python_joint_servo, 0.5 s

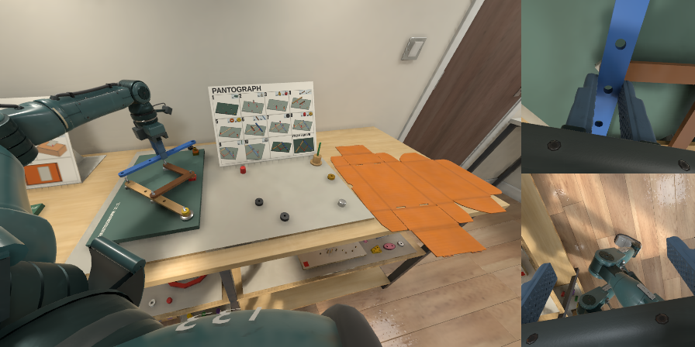R joints 85 109 -74 131 -81 98 -100, 248 -431 112, 0 0 -100, -84 -55 0, 110. L joints 112 73 -114 67 97 -90 -21, 453 573 90, 1 -1 -100, -25 -97 0, 22. Torso joints 308. Base. Camera 108 34 427, 72 31 -63, 40 -92 0
right.servo_j([1.488, 1.909, -1.283, 2.291, -1.409, 1.707, -1.753])
right.gripper.move(0.110)
left.servo_j([1.952, 1.267, -1.983, 1.172, 1.698, -1.564, -0.368])
left.gripper.move(0.022)
torso.move(0.308)
base.move(0.000, 0.000, 0.000)

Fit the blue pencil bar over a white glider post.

left.servo_j([1.931, 1.270, -1.984, 1.180, 1.697, -1.539, -0.365])
left.gripper.move(0.012)
